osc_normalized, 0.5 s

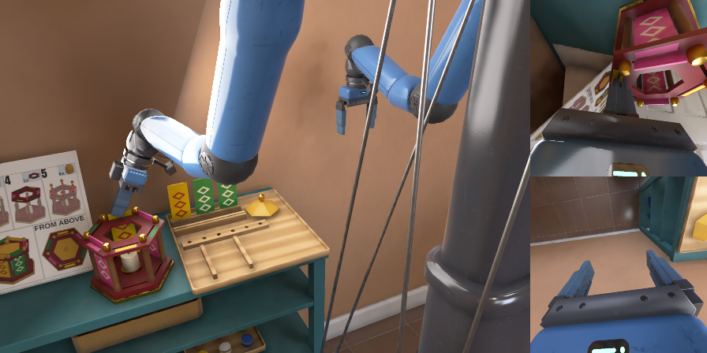R 554 -264 1018, 0 0 -100, 0 100 0, 94. L 530 436 952, 1 50 -87, -100 4 1, 2. Base. Camera -410 458 1450, 82 -36 -44, -42 -91 -5

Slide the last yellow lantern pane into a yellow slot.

[0.000, 0.000, 0.000, 0.000, 0.000, 0.000, -1.00, 0.002, 0.000, 0.048, 0.000, 0.000, 0.000, 0.71, 0.000, 0.000, 0.000]
